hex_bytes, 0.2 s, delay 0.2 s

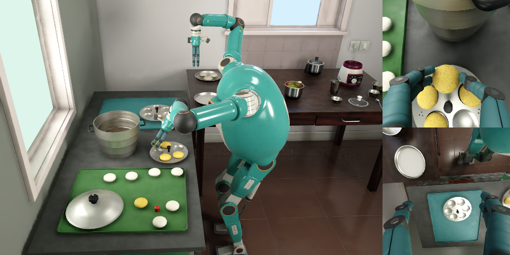R 36 715 2019, 0 100 0, 5 0 -100, 126, tips 0 -75 146, 12 74 147, -12 74 147. L -159 972 1513, -52 85 -6, 8 11 99, 46, tips 0 32 145, 12 -29 146, -12 -33 146. Base. Camera 1046, 1 51 86, 100 -2 0

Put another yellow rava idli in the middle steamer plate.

8008008008008008000008008008008008008008008008007BC809863800800800C0B800800800800800800800800800800800800
